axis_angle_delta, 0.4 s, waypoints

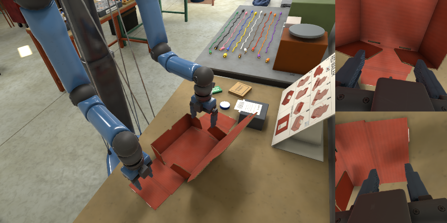R 476 -253 69, 2 8 -100, 5 -100 -8, 50. L 478 111 99, 3 1 -100, -100 -2 -3, 93. Base. Camera 860 -445 763, -55 50 -67, 73 68 -9

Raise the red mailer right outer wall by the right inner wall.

right position: 0.2 -2.1 -3.2; rotation: -0.16 0.99 0.03 1.2
left position: -0.2 0.3 -1.9; rotation: -0.14 0.99 -0.05 1.2; gripper: 9.4
base: 0.0 0.0 0.0
